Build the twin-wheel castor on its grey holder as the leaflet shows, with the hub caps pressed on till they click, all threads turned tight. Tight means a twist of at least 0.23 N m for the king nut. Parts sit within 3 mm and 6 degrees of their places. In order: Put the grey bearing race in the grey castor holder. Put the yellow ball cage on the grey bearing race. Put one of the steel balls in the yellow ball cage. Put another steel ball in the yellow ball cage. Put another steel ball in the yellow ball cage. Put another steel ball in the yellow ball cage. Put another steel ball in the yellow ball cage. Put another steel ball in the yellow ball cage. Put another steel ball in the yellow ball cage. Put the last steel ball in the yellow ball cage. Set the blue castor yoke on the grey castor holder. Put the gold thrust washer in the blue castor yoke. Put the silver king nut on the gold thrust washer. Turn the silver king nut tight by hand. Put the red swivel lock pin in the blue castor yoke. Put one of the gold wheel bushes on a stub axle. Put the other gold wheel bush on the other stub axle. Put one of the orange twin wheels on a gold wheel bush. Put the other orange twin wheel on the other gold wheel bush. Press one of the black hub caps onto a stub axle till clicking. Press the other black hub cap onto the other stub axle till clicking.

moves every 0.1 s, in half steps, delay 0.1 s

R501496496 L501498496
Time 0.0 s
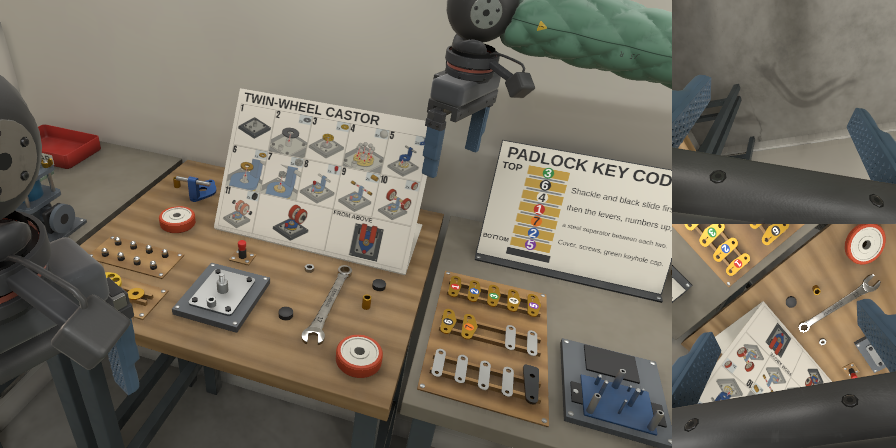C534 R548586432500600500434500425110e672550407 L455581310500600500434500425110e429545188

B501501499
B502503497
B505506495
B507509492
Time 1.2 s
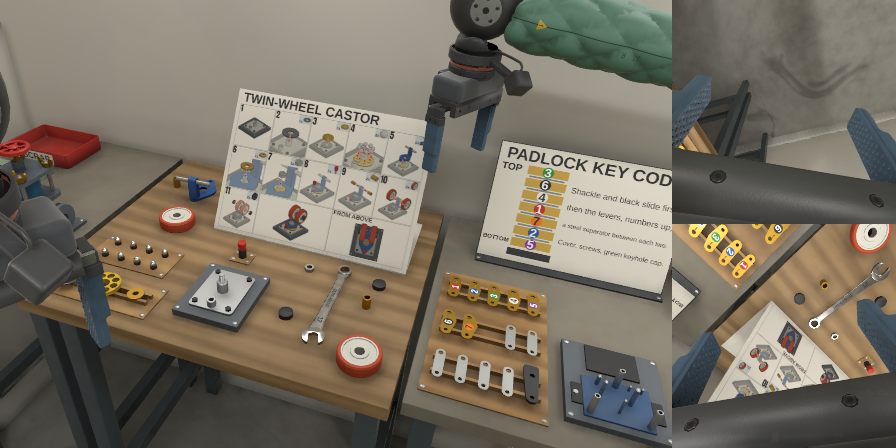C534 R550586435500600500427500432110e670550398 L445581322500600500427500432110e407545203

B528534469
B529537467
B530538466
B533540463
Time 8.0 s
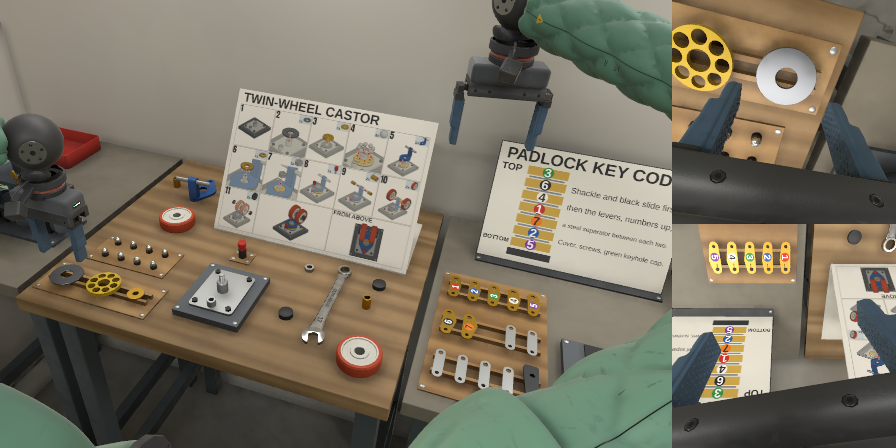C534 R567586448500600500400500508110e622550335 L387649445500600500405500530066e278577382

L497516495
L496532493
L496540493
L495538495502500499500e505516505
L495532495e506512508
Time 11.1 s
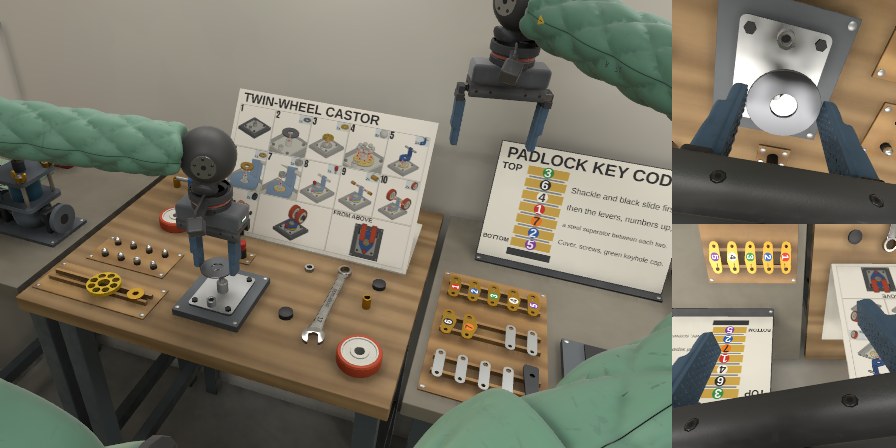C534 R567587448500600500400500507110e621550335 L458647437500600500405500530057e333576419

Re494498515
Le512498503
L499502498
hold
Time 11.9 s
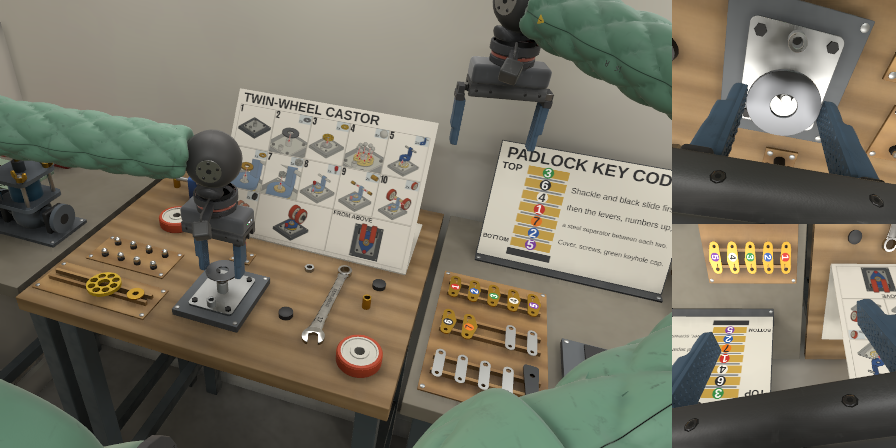C534 R567586448500600500400500508110e622550335 L459647437500600500405500530057e334575420

hold
hold
hold
L497504497
L496512499
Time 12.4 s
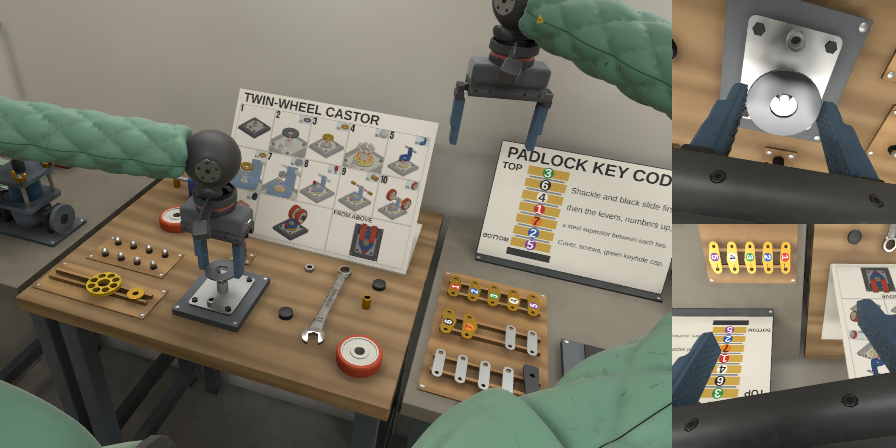C534 R567586448500600500400500508110e621550335 L459647437500600500405500530057e334575420

L496520499
L498520499
L499520498
L499516498
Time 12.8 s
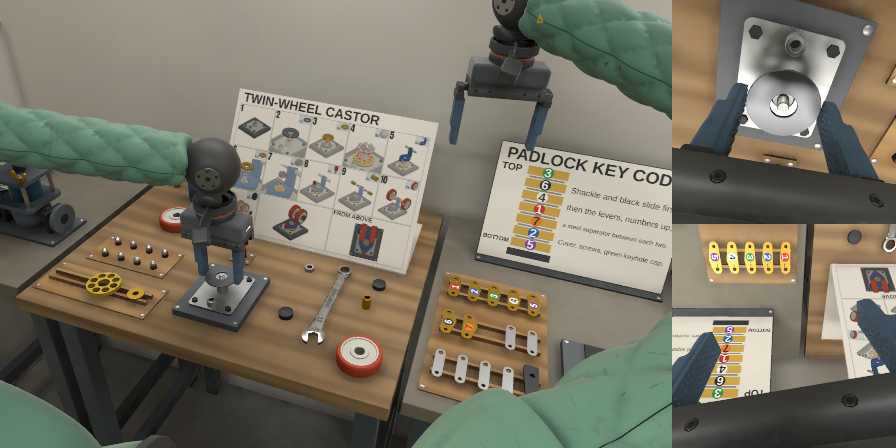C534 R567586448500600500400500508110e621550335 L458651437500600500405500530057e334577420

L497508497
hold
L499498498
hold
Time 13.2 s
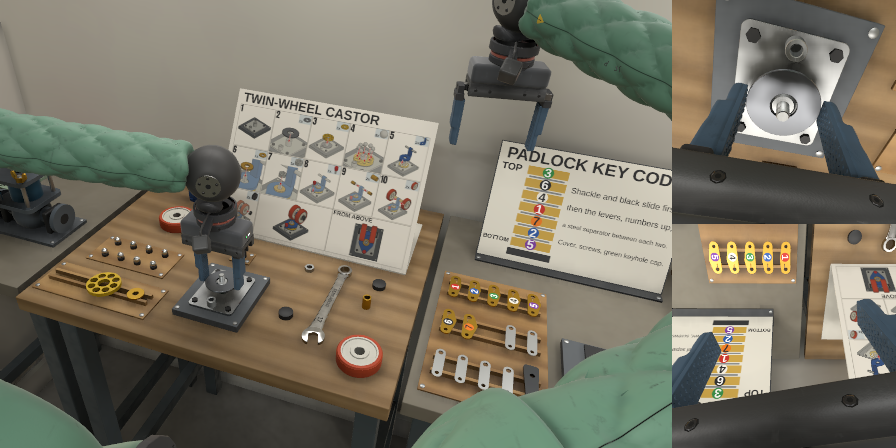C534 R567586448500600500400500508110e622550335 L458654437500600500405500530057e334579420

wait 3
L500496500
hold
hold
L499504498
L499512498
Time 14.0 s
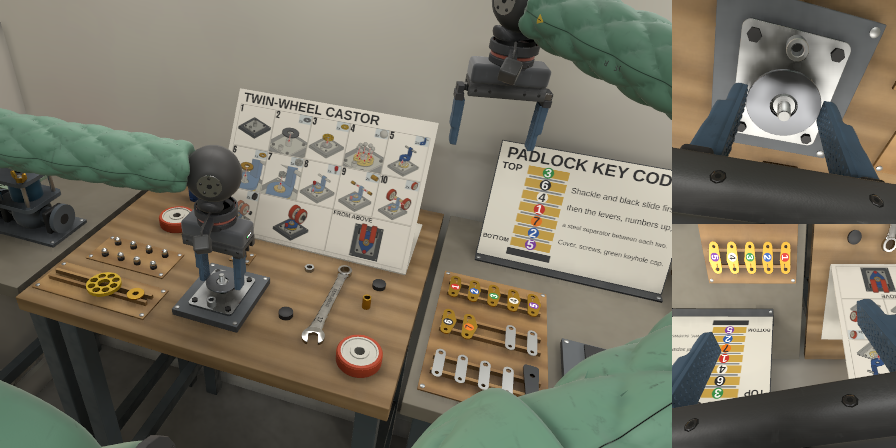C534 R567586448500600500400500508110e621550335 L458654437500600500405500530057e335579420

L499518498
L499518498
L499512498
hold
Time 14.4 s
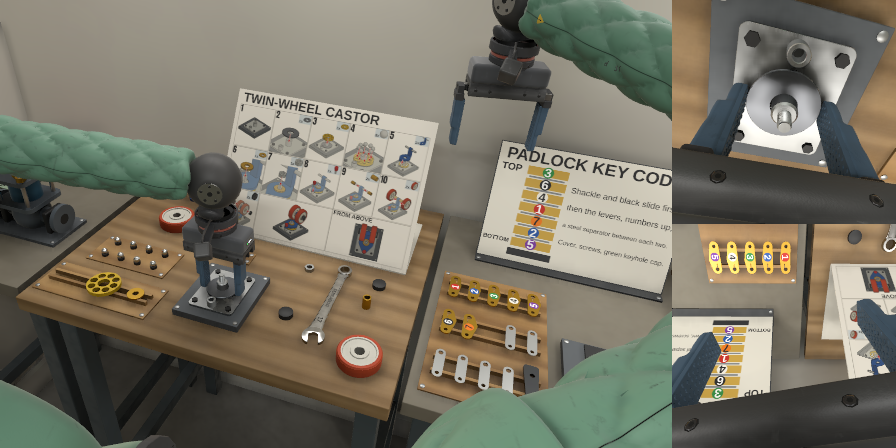C534 R567586448500600500400500508110e621550335 L459657437500600500405500530057e335581420

hold
L499496498500500500510
L499496498500500500507
hold
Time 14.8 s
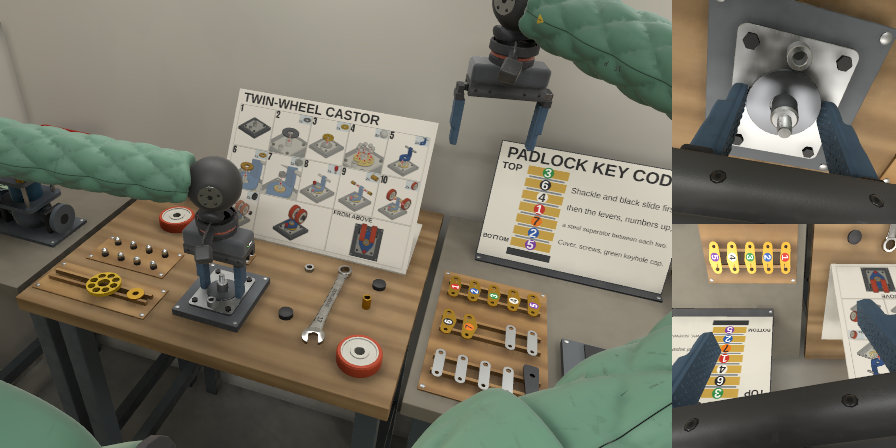C534 R567586448500600500400500508110e622550335 L459658437500600500405500530058e335582420

hold
L497494497
L496470499
L494442500e500474500
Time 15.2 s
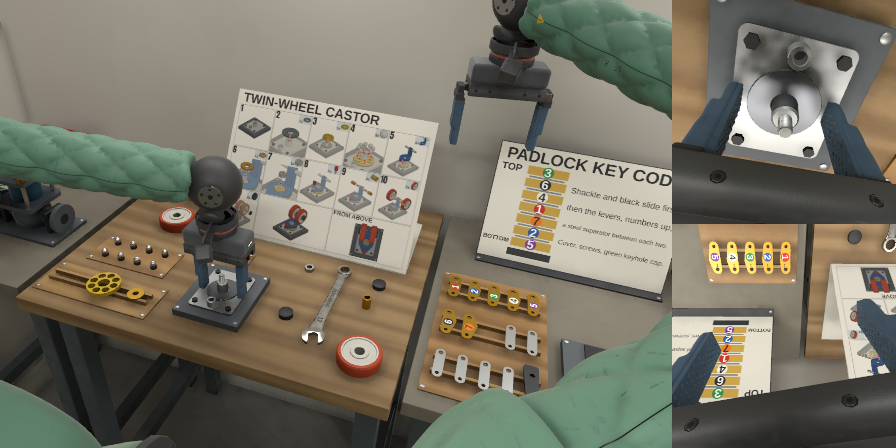C534 R567586448500600500400500508110e622550335 L459658437500600500405500530064e335582420

L471418500e476462491
Re494504515 L440412500e450458480
L402438499500500500503e419478464
L381470502e405496454
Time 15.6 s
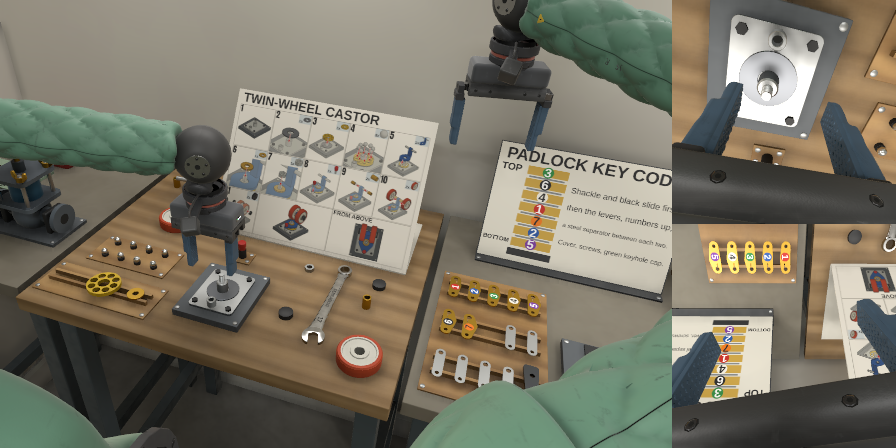C534 R567586448500600500400500507110e622549335 L453644437500600501405500530064e328573417

L370490503e397502446
L371500501e400506441
L370502503e405512438
Re494498515 L381512502e416516439
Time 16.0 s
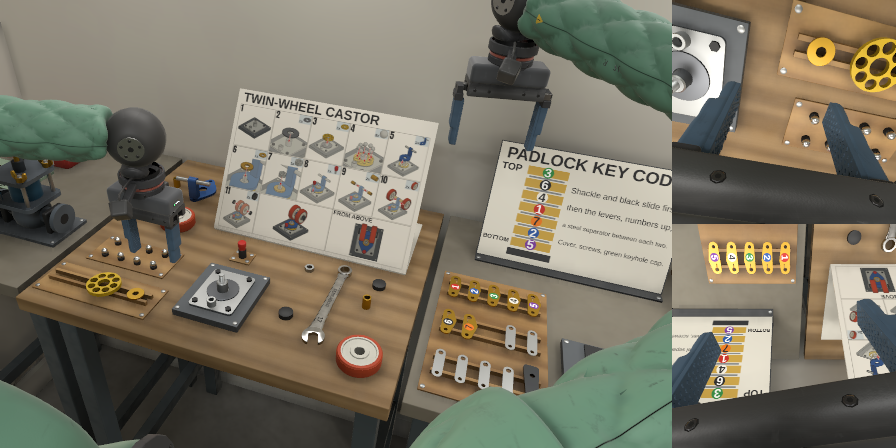C534 R567586448500600500400500508110e622550335 L427640438501600501405500530067e305572405

L402542501e435526450
L432570497498500501500e463538471
L463560500
L484544499
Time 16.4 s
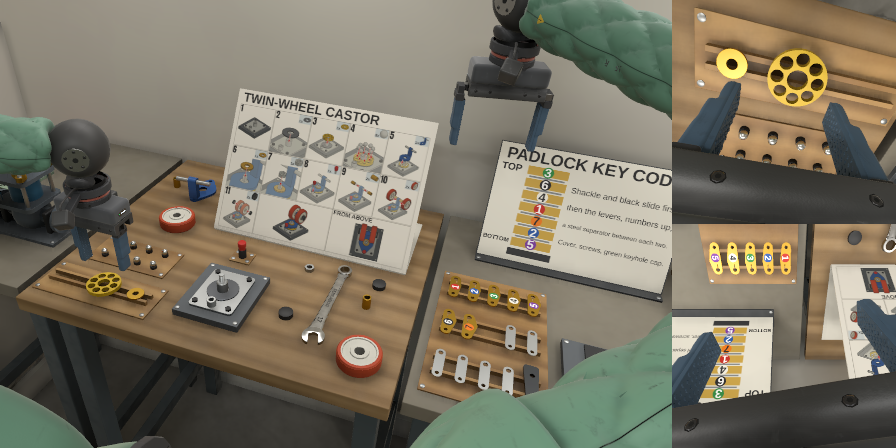C534 R567586448500600500400500508110e622550335 L407648438500600500405500530067e290576394

L496518499
hold
hold
hold
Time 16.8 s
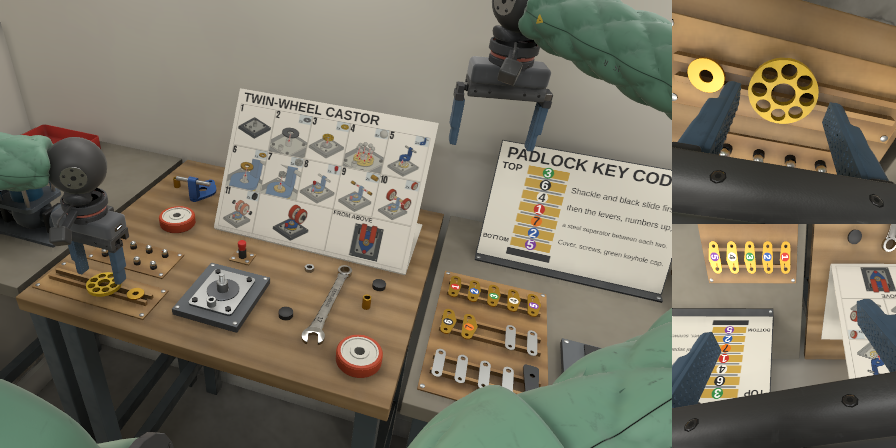C534 R567586449500600500400500508110e622549335 L405655438500600499405500530067e289579393

L499510498
L499520498
L499524498
L498518499
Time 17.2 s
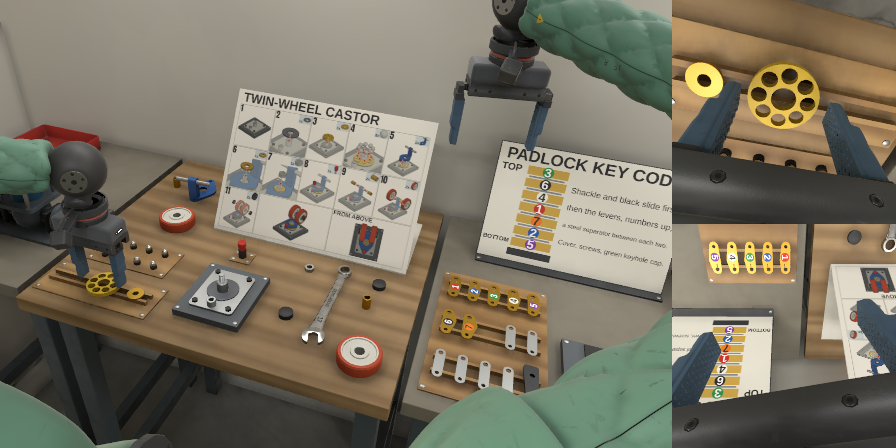C534 R567586448500600500400500508110e622549335 L405657438500600499405500530067e289580393

hold
L499502498
hold
L499498498502500501483
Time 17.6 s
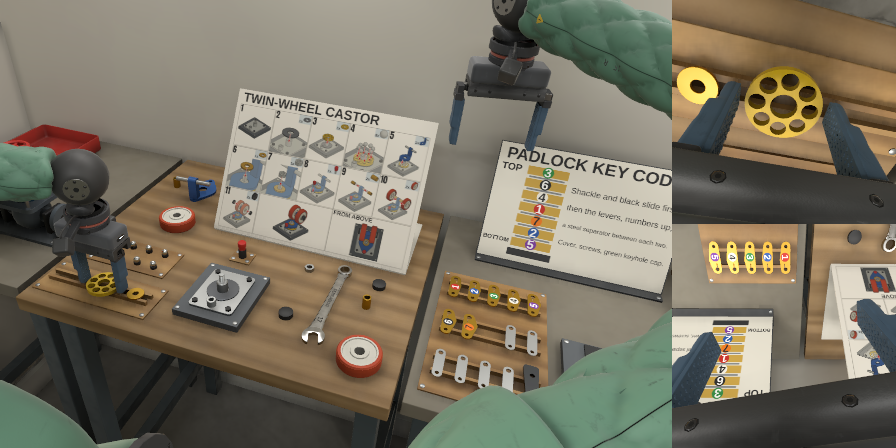C534 R567586448500600500400500508110e622549335 L405660438500600499405500530067e289582393

hold
hold
hold
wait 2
L501466498
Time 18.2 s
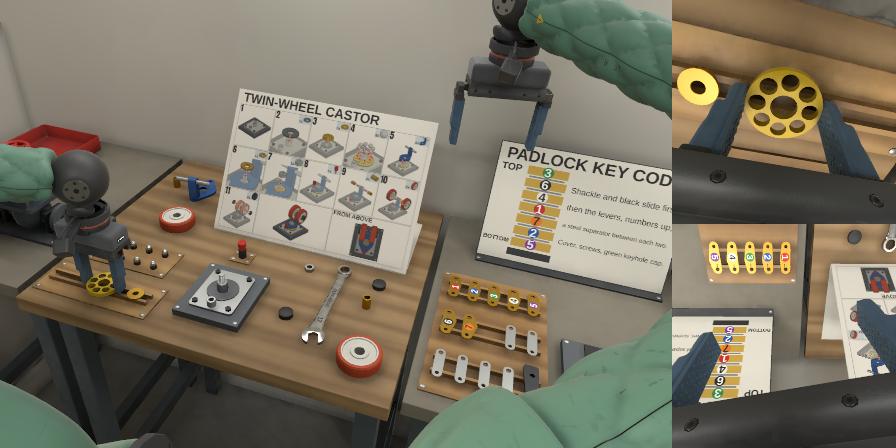C534 R567586448500600500400500508110e622549335 L405660438499600500405499530058e289582393

L509436498e512474510
L544420498e537466531
L580428496e568472555
L611454496e591480569
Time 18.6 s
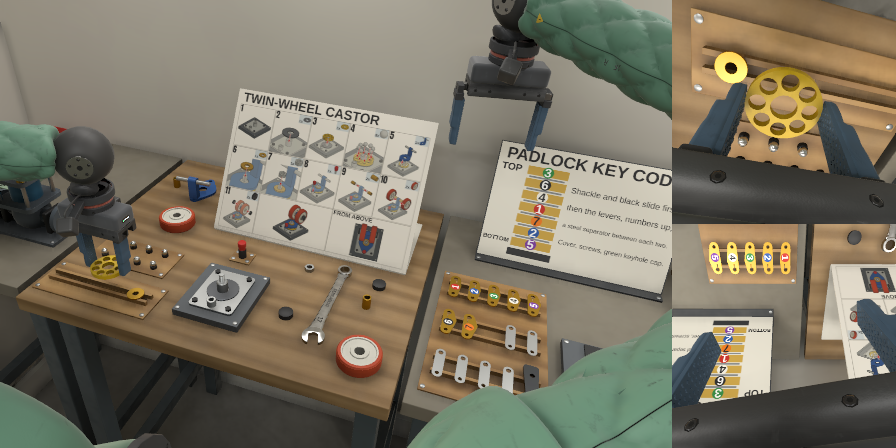C534 R567586448500600500400500508110e622549335 L411647438500600500405499530058e291577395

L626484496e611494577
L634496496e620502576
L630496495501500498500e618504567
L629504493e620516561
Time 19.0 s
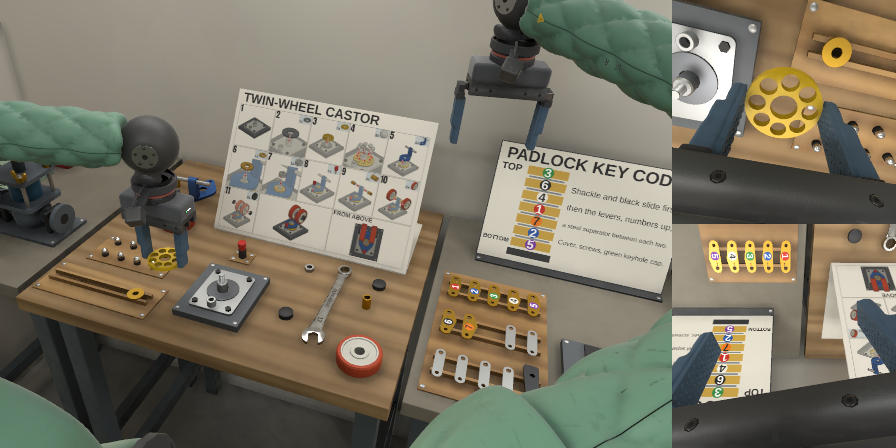C534 R567586449500600500400500508110e622549335 L434644438499600500405499530058e312573409

L618502496e612510551
L574528494501500498500
L528542496
L501530498
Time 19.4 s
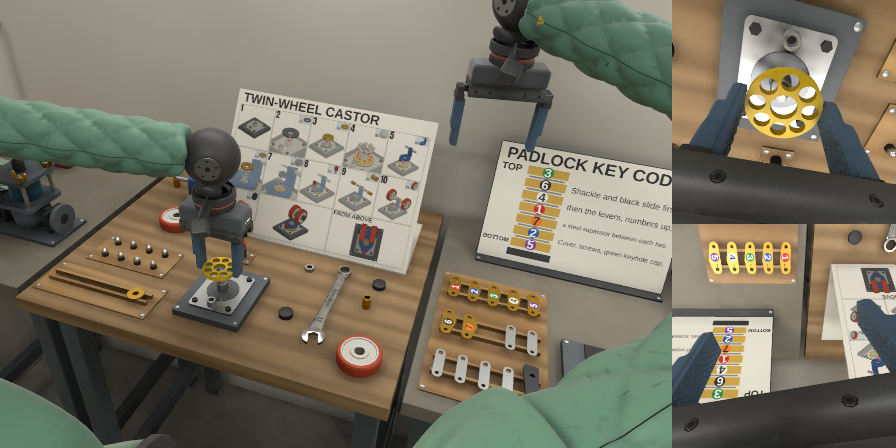C534 R567587448500600500400500507110e621549335 L458647437499600500405499530058e334575419

hold
L496498499
hold
L501500498
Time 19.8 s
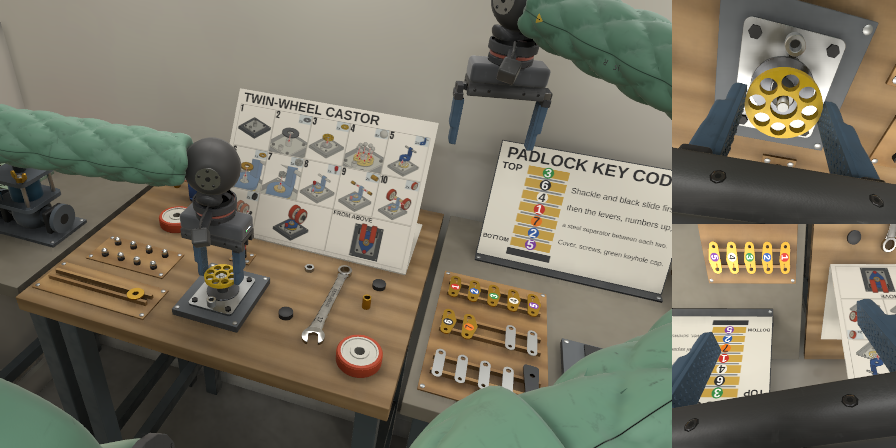C534 R567586448500600500400500508110e622549335 L458651437500600500405500530058e334578420

L499508498
L496516499
L496512499
hold
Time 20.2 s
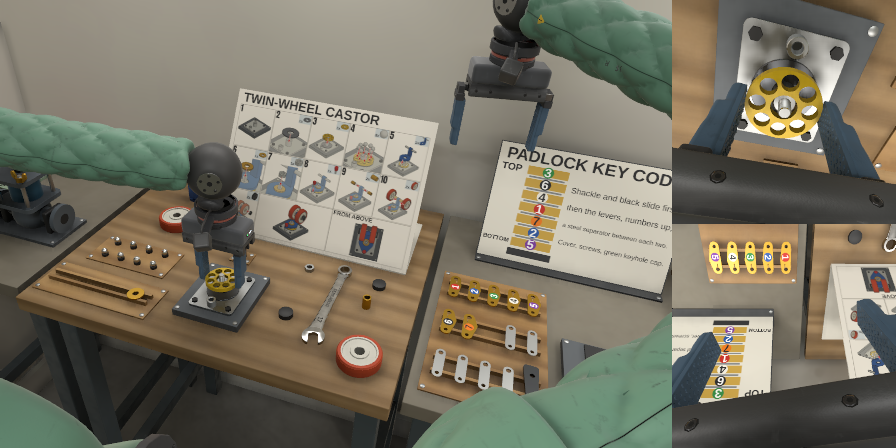C534 R567586448500600500400500508110e622549335 L458653437500600500405500530058e334579420

hold
hold
L499506498
L498514499
L498516499
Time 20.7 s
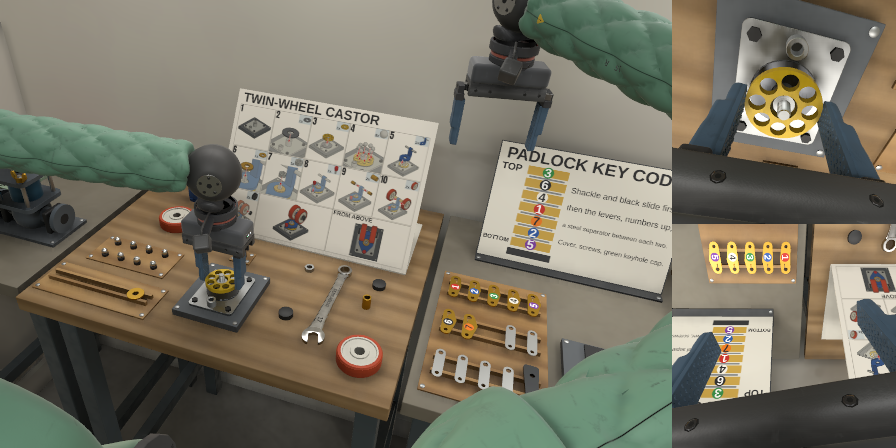C534 R567586448500600500400500508110e622549335 L458654437500600500405500530058e334580420

L498512499
L499506498
L499502498
hold
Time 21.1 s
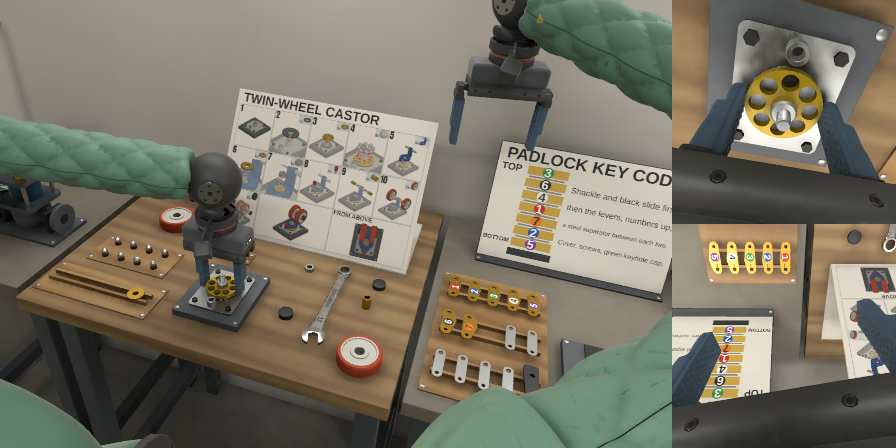C534 R567586448500600500400500508110e622549335 L458657437500600500405500530058e335582420

hold
L499498498500500500510
L499498498500500500507
hold
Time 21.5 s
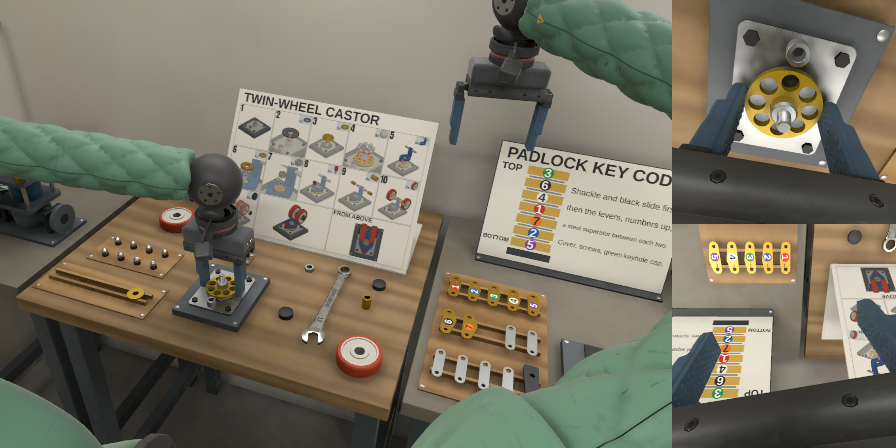C534 R567586448500600500400500508110e622549335 L458657437500600500405500530061e335582420

hold
L498492499
Re493502517 L498468499e506486502
L494440500e498472499
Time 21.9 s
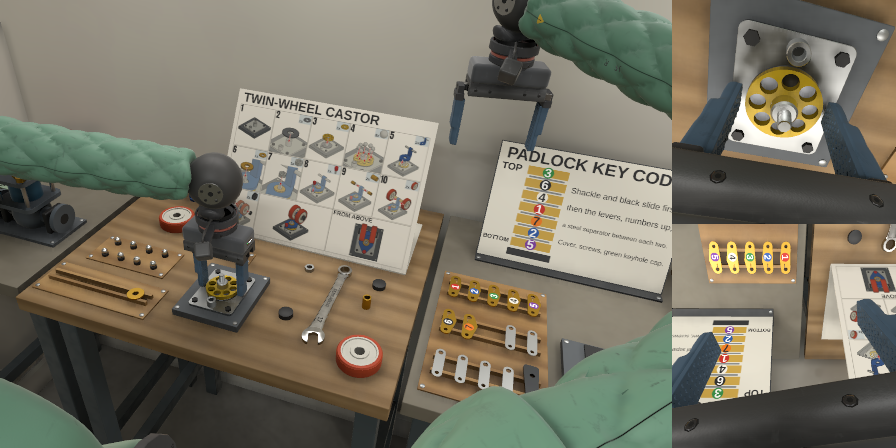C534 R567586448500600500400500508110e622549335 L458657437500600500405500530065e335582420

L470420512e476466491
L440420529500500500460e457466482
L410446545500500500460e435478471
Re494504515 L391478554500500500460e424500466
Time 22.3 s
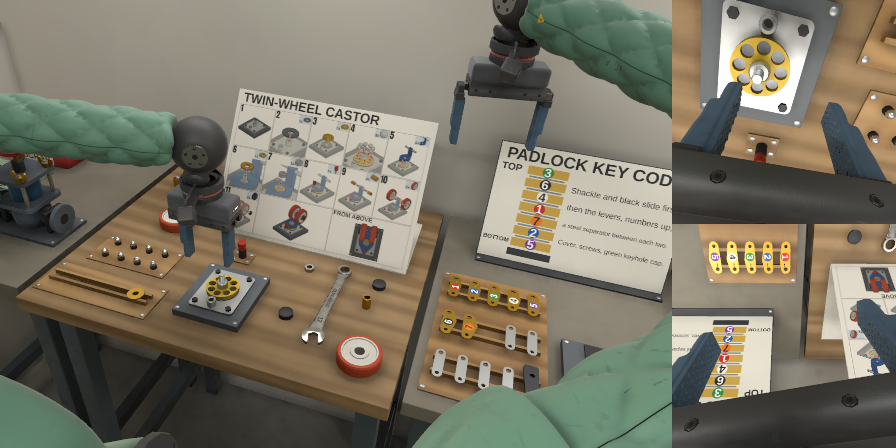C534 R567586448500600500400500507110e622549335 L451642441500600500405500530065e329574418

L387500560500500500461e425510464
L390512558e436516467
L415544542e457530477
L442566529e477538487
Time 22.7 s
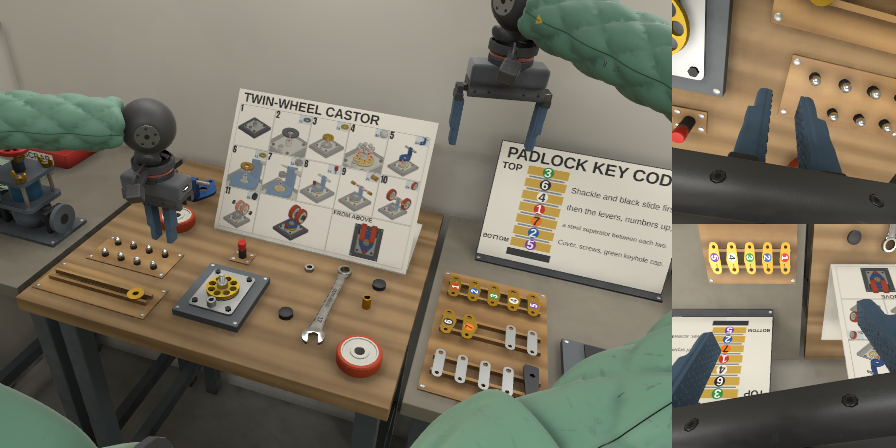C534 R567586448500600500400500508110e622550335 L430642452500600500405500530020e312574409

Re494502513 L470566512e496538499
L489544503e505530505
L498512499500500500500e509512507
L497510495e510514507
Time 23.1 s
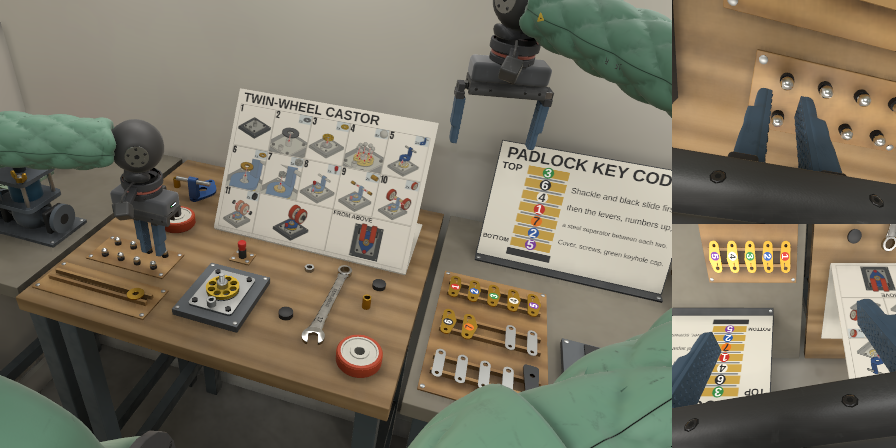C534 R567586449500600500400500508110e622549335 L423655456500600500405500530020e307579407

Le509506505
hold
hold
L499508498
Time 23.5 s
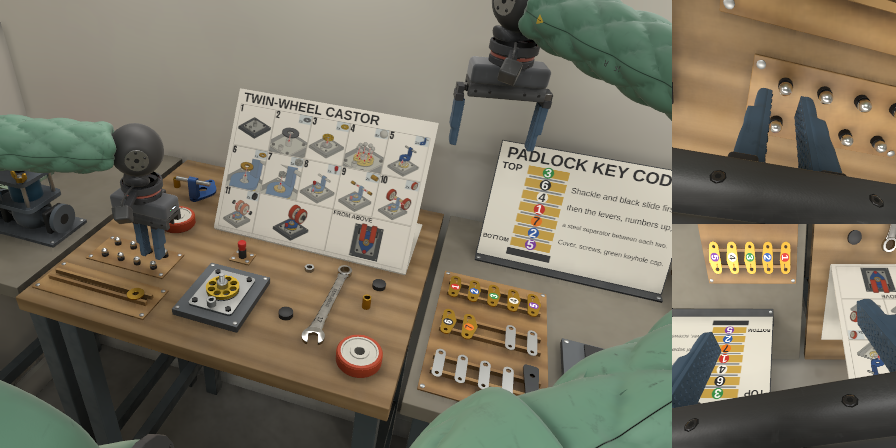C534 R567586448500600500400500508110e622550335 L422655456500600500405500530020e307580407

L497518497
L497522497
L496516499
L499510498
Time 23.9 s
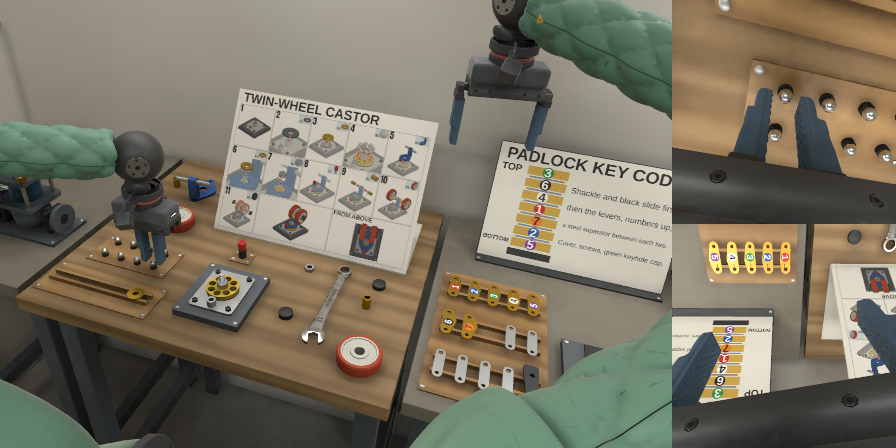C534 R567586448500600500400500508110e622550335 L422659456500600499405500530020e308582407

L499502498
hold
L498498499500500500488
hold
hold
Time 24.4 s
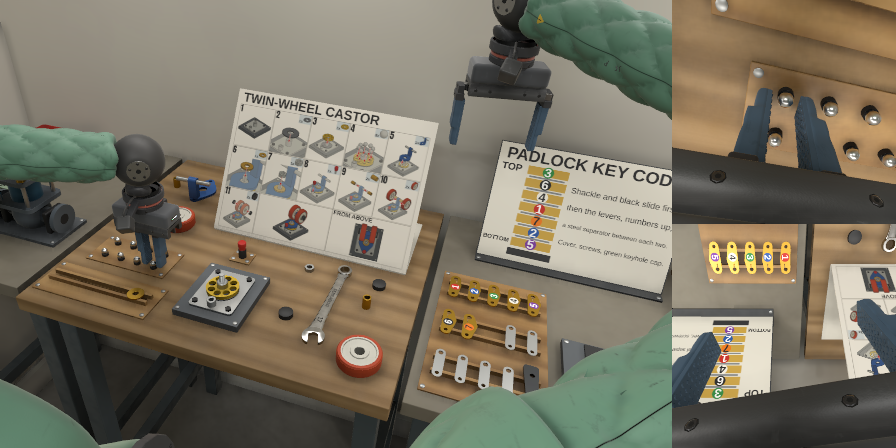C534 R567586448500600500400500508110e622550335 L422660456500600500405500530020e308582407

L497496497
hold
hold
hold
hold
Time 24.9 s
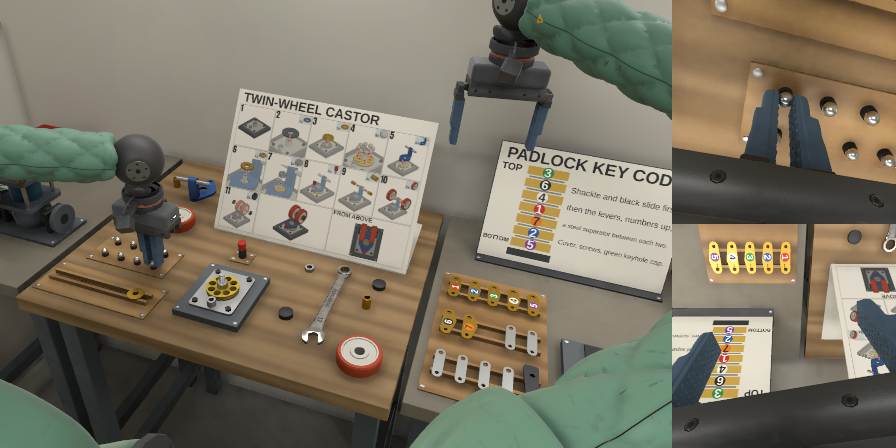C534 R567586448500600500400500508110e622550335 L422660456500600499405500530011e308582407

L501470498
L510442494
L545434481e534470520
Re494500515 L582446469
L609468460
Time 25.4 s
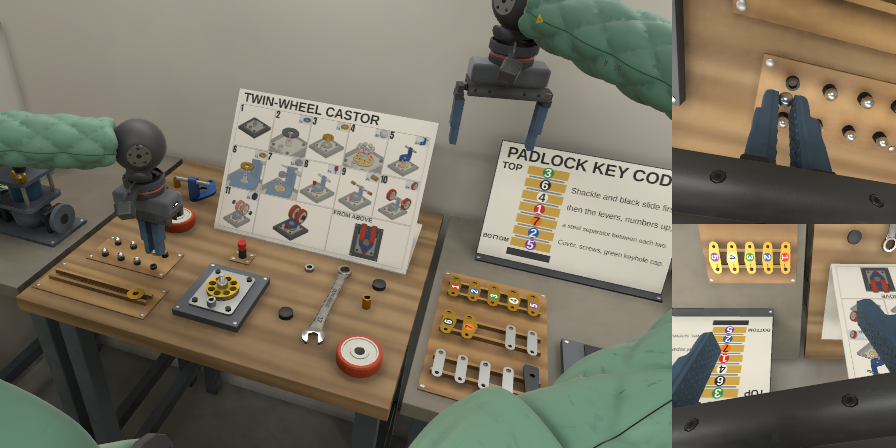C534 R567586448500600500400500508110e622550335 L426652455500600500405500530011e310578408

L618484459
L615504454
L603502460501500498500
L570516472
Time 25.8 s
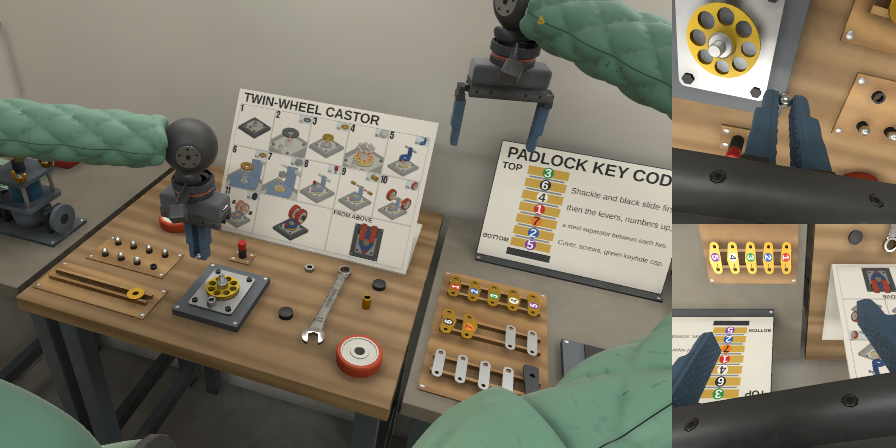C534 R567587448500600500400500508110e622550335 L447648448499600499405499530011e328576417

L533530485
L508532494
L501528498
L498514499
